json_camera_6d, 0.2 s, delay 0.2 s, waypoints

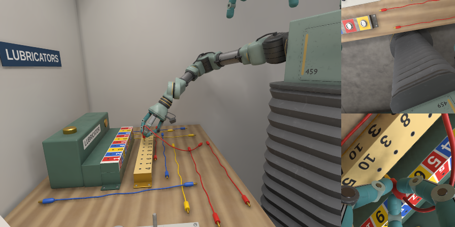R -118 87 891, -56 82 -8, -72 -54 -43, 11, tips 0 -17 147, 12 0 144, -12 1 144. L 191 -250 443, 3 97 23, -41 -20 89, 142, tips 0 82 147, 71 -41 147, -71 -41 147. Base. Camera 384, -3 -97 -23
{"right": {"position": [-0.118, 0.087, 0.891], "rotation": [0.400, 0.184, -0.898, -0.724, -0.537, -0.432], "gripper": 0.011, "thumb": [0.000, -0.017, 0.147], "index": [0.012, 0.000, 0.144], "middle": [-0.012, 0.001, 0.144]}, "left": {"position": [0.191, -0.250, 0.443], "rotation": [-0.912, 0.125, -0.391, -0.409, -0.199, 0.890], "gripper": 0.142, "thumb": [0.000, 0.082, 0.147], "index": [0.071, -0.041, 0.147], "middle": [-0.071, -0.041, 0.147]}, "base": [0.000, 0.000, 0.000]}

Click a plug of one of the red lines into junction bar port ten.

{"right": {"position": [-0.115, 0.097, 0.895], "rotation": [0.405, 0.181, -0.896, -0.726, -0.531, -0.436], "gripper": 0.000, "thumb": [0.000, -0.015, 0.146], "index": [-0.006, -0.002, 0.135], "middle": [0.006, -0.002, 0.135]}, "left": {"position": [0.191, -0.249, 0.443], "rotation": [-0.912, 0.124, -0.392, -0.409, -0.200, 0.890], "gripper": 0.142, "thumb": [0.000, 0.082, 0.147], "index": [0.071, -0.041, 0.147], "middle": [-0.071, -0.041, 0.147]}, "base": [0.000, 0.000, 0.000]}
